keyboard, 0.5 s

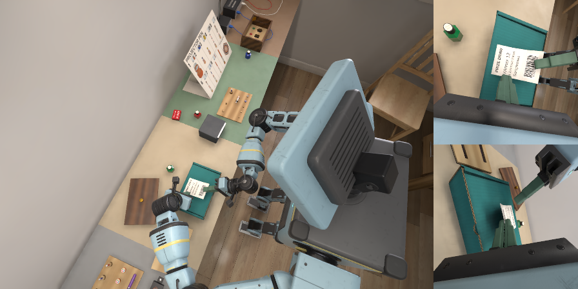R -19 981 167, -87 50 -3, -49 -85 19, 0. L -107 973 145, 28 90 34, 92 -15 -36, 0. Base. Camera 1098, 3 93 37, 100 -3 0

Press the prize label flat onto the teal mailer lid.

R> d5 f14 s2 L> d19 f28 w41
